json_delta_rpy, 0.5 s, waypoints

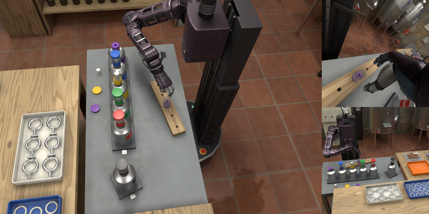R 212 102 164, 0 0 -100, -58 81 0, 62, tips 13 2 105, 20 77 106, 5 77 105, -8 33 56, -18 33 50. Base. Camera 369 866 1250, -10 -52 -85, -99 12 4

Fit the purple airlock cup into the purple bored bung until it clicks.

{"arm": {"position": {"x": -17.6, "y": 11.4, "z": -42.6}, "rotation": {"roll": -0.1, "pitch": 0.0, "yaw": 3.9}, "thumb": {"thumb_x": 0.4, "thumb_y": 0.0, "thumb_z": -0.1}, "index": {"index_x": 0.0, "index_y": 0.2, "index_z": 0.0}, "middle": {"middle_x": 0.0, "middle_y": -0.3, "middle_z": 0.0}, "ring": {"ring_x": 0.0, "ring_y": 0.0, "ring_z": -0.7}, "little": {"little_x": 0.2, "little_y": 0.0, "little_z": 0.1}}, "base": {"forward": 0.1, "left": -0.1, "turn_left": 0.0}}
